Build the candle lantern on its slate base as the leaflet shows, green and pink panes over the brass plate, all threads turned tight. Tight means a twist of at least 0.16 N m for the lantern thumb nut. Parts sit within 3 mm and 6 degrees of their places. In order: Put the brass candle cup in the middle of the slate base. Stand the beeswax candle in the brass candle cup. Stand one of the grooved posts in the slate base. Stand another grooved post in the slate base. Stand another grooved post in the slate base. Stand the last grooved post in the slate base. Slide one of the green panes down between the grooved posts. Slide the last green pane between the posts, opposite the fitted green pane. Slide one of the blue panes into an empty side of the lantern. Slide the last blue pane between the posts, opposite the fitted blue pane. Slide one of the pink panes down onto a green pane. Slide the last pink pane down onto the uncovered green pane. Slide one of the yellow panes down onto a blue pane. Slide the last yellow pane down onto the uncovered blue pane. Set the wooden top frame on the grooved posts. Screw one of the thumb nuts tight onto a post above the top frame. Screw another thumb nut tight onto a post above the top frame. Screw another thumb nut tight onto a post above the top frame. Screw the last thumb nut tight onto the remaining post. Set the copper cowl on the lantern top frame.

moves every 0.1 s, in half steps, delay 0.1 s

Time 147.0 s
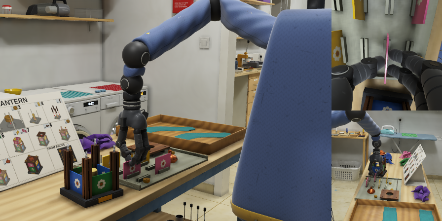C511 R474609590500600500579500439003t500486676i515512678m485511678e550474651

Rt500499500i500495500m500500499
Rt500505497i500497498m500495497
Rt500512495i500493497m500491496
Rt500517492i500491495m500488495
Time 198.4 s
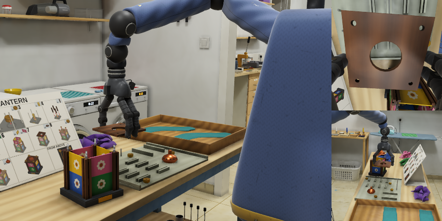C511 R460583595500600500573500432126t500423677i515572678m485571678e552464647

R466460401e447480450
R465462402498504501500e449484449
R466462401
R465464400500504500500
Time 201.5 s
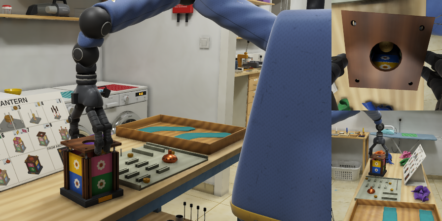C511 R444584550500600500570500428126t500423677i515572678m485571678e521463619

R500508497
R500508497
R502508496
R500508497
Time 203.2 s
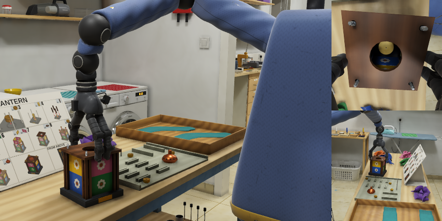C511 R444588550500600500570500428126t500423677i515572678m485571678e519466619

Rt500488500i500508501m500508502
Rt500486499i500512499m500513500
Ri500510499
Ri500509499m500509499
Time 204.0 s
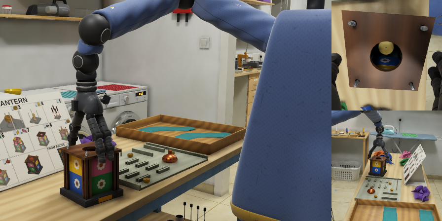C511 R444588550500600500570500428152t500408676i515590678m485590678e519466619

R500460497
R500446497
R500444497
R500464497
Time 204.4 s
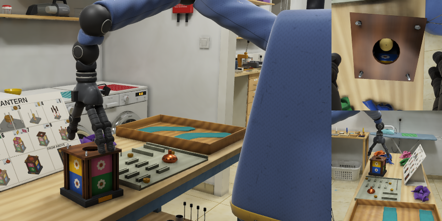C511 R444580549500600500570500428152t500407676i515591678m485590678e521462619

R500486497
hold
hold
R500478497t500506500i500495500m500495500
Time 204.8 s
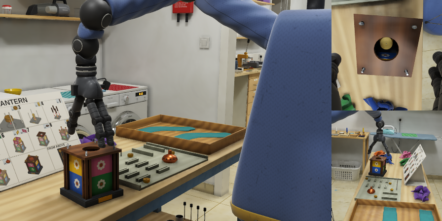C511 R444577550500600500570500428152t500407676i515591678m485590678e523460619

R501462502500496500500t500513500i500488500m500488500
R507466528500476500500t500512500i500489500m500489500e528472509
R512490560500454500500t500510499i500490499m500490499
R513514580500440500500t500507500i500489500m500489500
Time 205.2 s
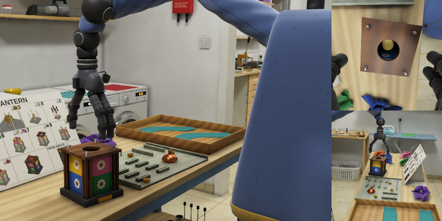C511 R445572554500600500577500437136t500420677i515579679m485578679e526456619

R514536587499436498500t500506500i500489500m500489500
R514548587500434500500t500506500i500488500m500488500
R514550584500434500500t500506500i500489500m500489500e529510536
R515548583500434500500t500507500i500489500m500489500e528508531
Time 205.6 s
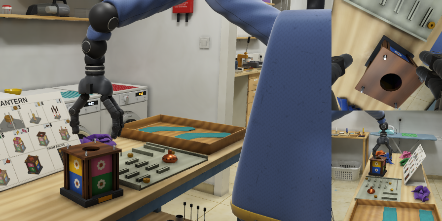C511 R448580572500600500598500478113t500429677i515565678m485564678e533456627

R514548581500436500500t500508500i500488500m500488500e525512531
R514550584500436500500t500509500i500488500m500488500e524516532
R514550584501434502500t500509500i500488497m500488497e521516529
R514550584501434502500t500509500i500488491m500488491e521514526
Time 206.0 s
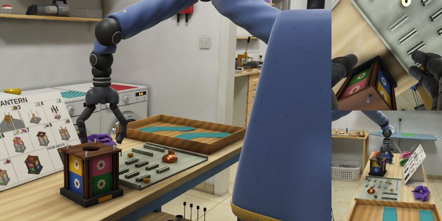C511 R450591590501600500597499525089t500438677i515550678m485550678e539458634

R515552583500436500500t500509500i500487485m500487485e521520529
R514554581500436500500t500509500i500489486m500489486e520546543
R512556578501436502500t500511493i500490491m500490491e520570556
R512562570501438502500t500512488i500490496m500490496e518578555
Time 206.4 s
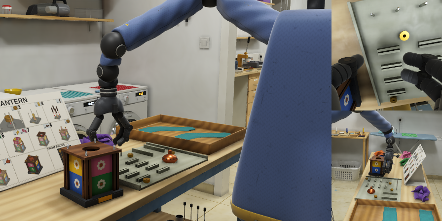C511 R453601606501600500578500562064t500448677i515535664m485535664e544463640

R511562558500442500500t500512484i500491499m500493499e515582550
R506554533500458500500t500512488m500494499e504566533
R503542513501478502500t500509494
R500522500501492502500t500507498m500498500
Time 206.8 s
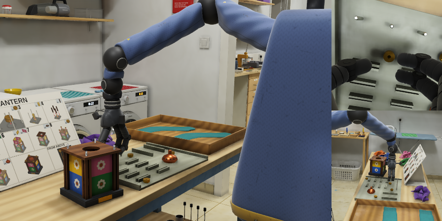C511 R455614618501600499548501588038t500465661i515525660m485526660e547477650

R500506497t500505500
Rt500505500
Rt500504500
R502498499
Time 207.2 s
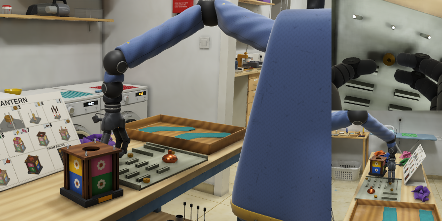C511 R455617619500600499545500589028t500473659i515524660m485524660e546479651

R503502500
R503508500503500500500
R503516500
R500522497
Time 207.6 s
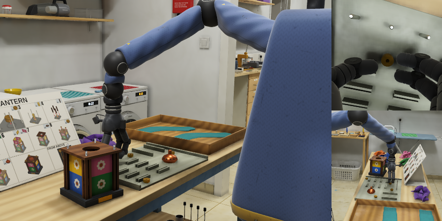C511 R455619619500600500545500589026t500475659i515524660m485524660e546480651

R500522497500500500500
R500520497
hold
hold
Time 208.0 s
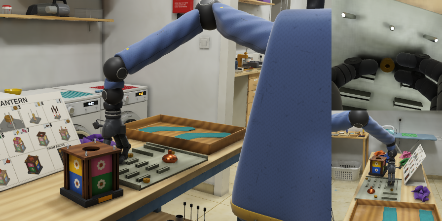C511 R455624619500600500545500589026t500475659i515524660m485524660e545483651

R500496497
hold
R500498497t500503500i500495500m500496500
Rt500504500m500495500
Rt500504500i500495500m500495500
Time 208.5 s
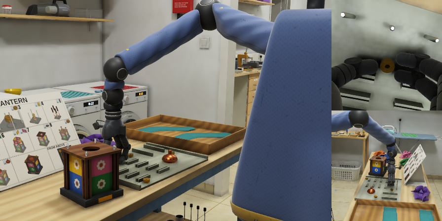C511 R455624619500600500545500589025t500475659i515523660m485523660e545483651

Rt500504500i500495500m500495500
Rt500503500i500495500m500495500
Rt500503500i500495500m500495500
Rt500499500i500500499m500495500
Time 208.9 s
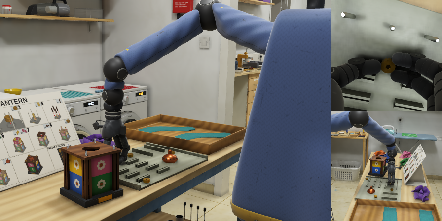C511 R455624619500600500545500589014t500480659i515517661m485517660e545483651

Rt500501498i500498498m500499499
Rt500503497i500497498m500499498
Rt500505497i500496498m500498498
R500494497t500504498i500497499m500498499
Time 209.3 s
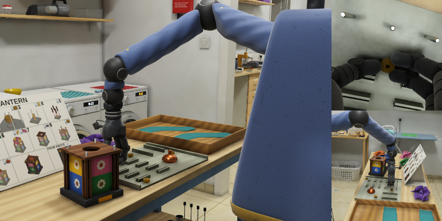C511 R455624619500600500545500589013t500480658i515516660m485515660e545483651

R500476497t500504499i500496499
R500454497
R500426497m500497499
R501406494500498500500
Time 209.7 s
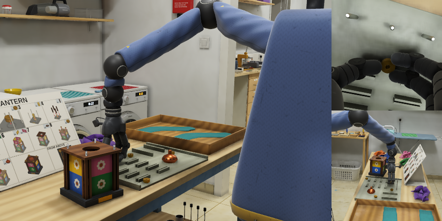C511 R455620619500600500545500589012t500481658i515515660m485515660e546481651

R497402471500484500500t500504498e508440478
R493410441500468497500t500505498i500495498
R491424415500458497500m500496499
R490436405500456500500t500506498i500494498
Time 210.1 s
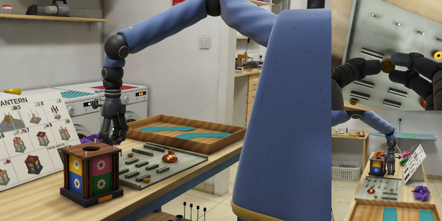C511 R455603616499600500538500592011t500481658i515515660m485514660e548468647

R491444399500456500500m500496498
R490446398499458498500
R488448396499458498500e466458445
R487450395499458498500
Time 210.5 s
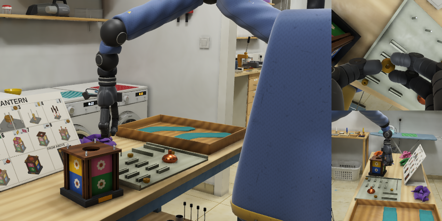C511 R453590596499600501508499600011t500481659i515515661m485514660e543458638

R490450395500456500500
R490450395500456500500
R490448395497458500500
R489448394497458500500
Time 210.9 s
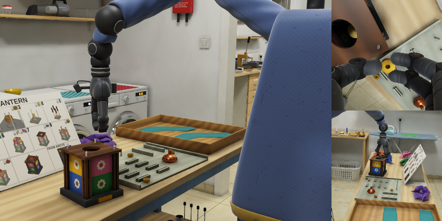C511 R450579572499600501473499596011t500481659i515515661m485514660e537449625

R488450396499458498500
R487452395500456500500e473464429
R489458394499458498500e472466427
R491470397499460498500
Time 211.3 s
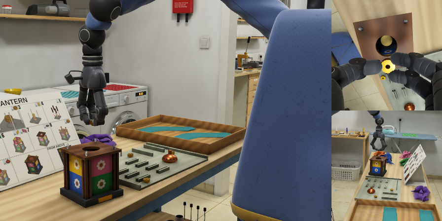C511 R448569551499600500445499583011t500481659i515515661m485514660e531441611

R493510421497468500500
R495550450498478501500
R499562480498490501500
R499548493
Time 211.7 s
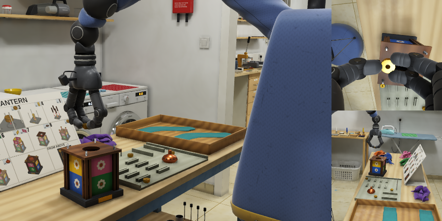C511 R446570534500600500427500568011t500481659i515515661m485514660e524440600

R503526497
R503508497500500500500
hold
hold
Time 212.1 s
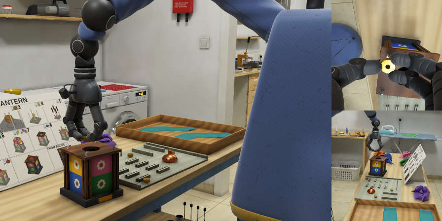C511 R446577534500600500426500567011t500481659i515515661m485514660e521444601

hold
R499502498495500497500
R500504500491500495500
R500506500492500496500
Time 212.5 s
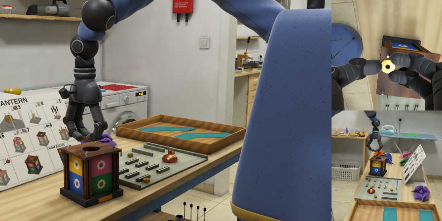C511 R446577533501600498426501567011t500481659i515515661m485514660e521445602

R502508499
R502508496
R501508494
R499508496
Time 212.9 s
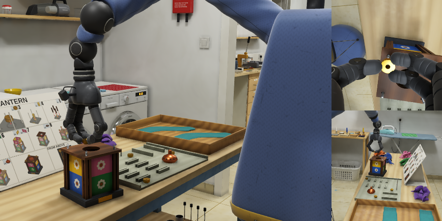C511 R446579534502600495426505567011t500481659i515515661m485514660e521447605

R500510497
R502510499
R500508497
R500508497
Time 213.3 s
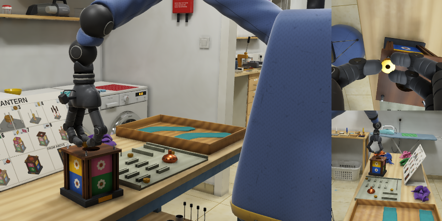C511 R446582534502600495426505567011t500481659i515515661m485514660e520449605

R502508496
R502508496
R500508497
R500508497
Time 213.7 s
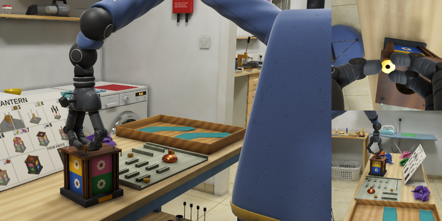C511 R446584534502600495426505567011t500481659i515515661m485514660e519450605

R500508497
R500508497
R500510497
R500510497
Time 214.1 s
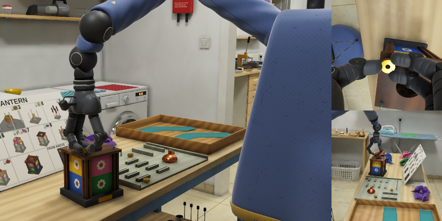C511 R446586534502600495426505567011t500481659i515515661m485514660e518451605

R500508497
R500496497
Ri500494497m500498500
hold
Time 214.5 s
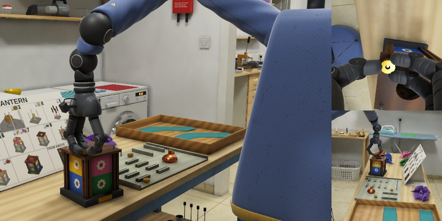C511 R446587534502600495426505567010t500481659i515515660m485514659e518452605

hold
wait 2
R502498496505500503500
R502498496509502505500
R502498496508516504500
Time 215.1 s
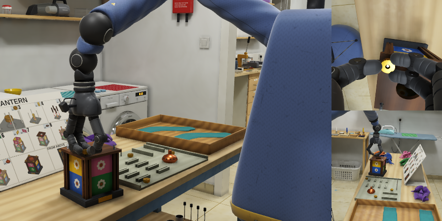C511 R446587534501600496426504567011t500481659i515515660m485514660e518451605

R499498496504532502500
R500498497501552502500
R500498497500570500500t500505497i500494497m500496498
R499498496500588500500
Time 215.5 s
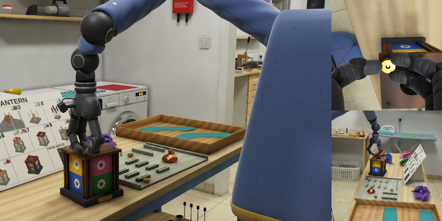C511 R446587534499600499442500581011t500481659i515515660m485514661e517452604

R499498496500598500500
R499498496502602499500e489536519
R497498497502602499500
R499498496502602499500
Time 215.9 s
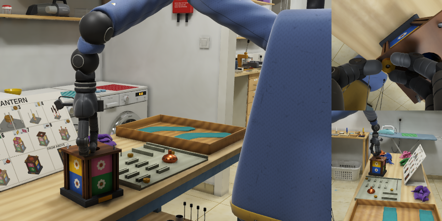C511 R446587533499600499496501600011t500481659i515515661m485514660e515459609

R500498497501604502500
R499498498500604500500e493534516
R499498498500604500500
R500498497502604499500
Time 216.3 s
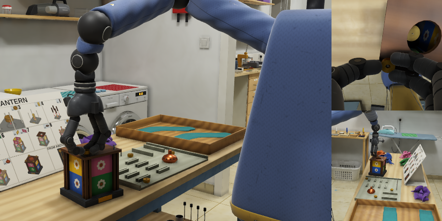C511 R445587534499600499572501570011t500481659i515515660m485514660e514467613

R500498497502604499500
R500498497500604500500e493532513
R502498499500604500500
R502498499500602500500
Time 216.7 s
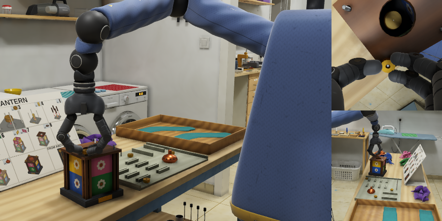C511 R445587534499600499600501502010t500481659i515515660m485514660e512473616

R502498499502602499500
R502498499502600499500e493528508
R503500497502598499500e496512501
R503498497500594500500e503484495
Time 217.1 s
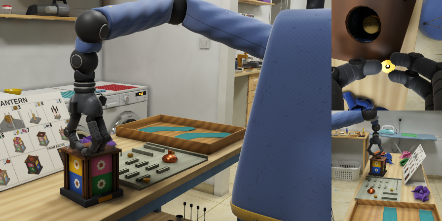C511 R445587534499600499575500434010t500481659i515515660m485514660e511480618

R502498496500592500500
R502498496500590500500
R503498497500592500500e497518505
R503498497500592500500e503488497
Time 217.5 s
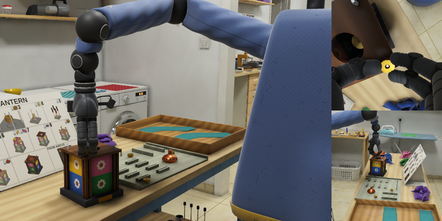C511 R446587534499600499518499402011t500481659i515514660m485513660e511480618

R502498496500592500500e502488496
R502498496500590500500
R502498496500590500500e496522508
R502498496500590500500e502494499
